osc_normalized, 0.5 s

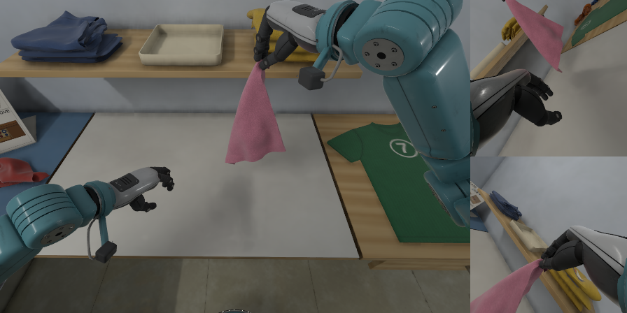R 525 -51 420, 47 31 -83, 71 43 56, 0, tips 14 38 126, 19 54 126, 4 52 127. L 390 177 157, 26 -10 -96, -78 56 -27, 39, tips 15 -20 124, 21 -74 125, 4 -74 125. Base. Head 0 50. Camera 130 0 606, 65 0 -76, 0 -100 0

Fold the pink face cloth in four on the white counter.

[0.016, -0.005, -0.024, -0.035, 0.079, -0.237, 1.00, 0.000, 0.000, 0.000, 0.000, 0.000, 0.000, 0.000, 0.000, 0.000, 0.004, -0.132, 0.007, 0.111, -0.117, -0.191, 0.18, 0.000, 0.000, 0.000, 0.000, 0.000, 0.000, 0.000, 0.000, 0.000, 0.000, 0.000, 0.000, 0.000, 0.000]
